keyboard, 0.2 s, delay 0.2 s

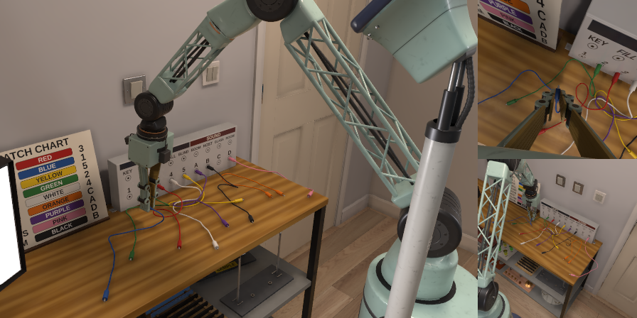R -263 757 1256, -11 99 4, 47 2 89, 12. Camera 849, 2 43 90, 100 -4 0

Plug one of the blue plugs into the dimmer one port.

> a21 f9 w23 e2 x12
